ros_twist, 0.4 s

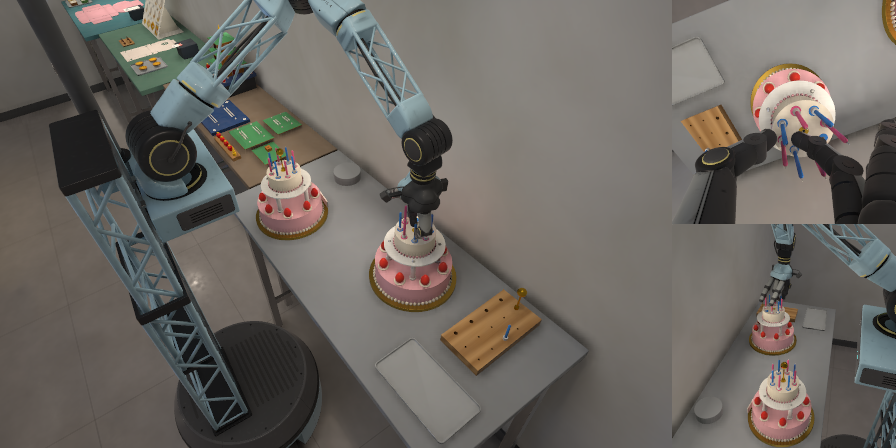R 564 -360 265, 3 8 -100, 34 94 8, 18, tips 0 -22 176, 30 121 160, 0 20 178, -30 121 160. Camera 21 -992 1075, 32 65 -69, 86 -50 -8

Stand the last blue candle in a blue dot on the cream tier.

twist: {linear: {x: 0.002, y: -0.004, z: 0.041}, angular: {x: 0.00, y: 0.00, z: 0.00}}
gripper: {position: 0.019}
thumb: {thumb_x: 0.000, thumb_y: 0.000, thumb_z: 0.000}
index: {index_x: 0.000, index_y: 0.003, index_z: -0.002}
middle: {middle_x: 0.000, middle_y: 0.000, middle_z: 0.000}
ring: {ring_x: 0.000, ring_y: 0.002, ring_z: -0.004}
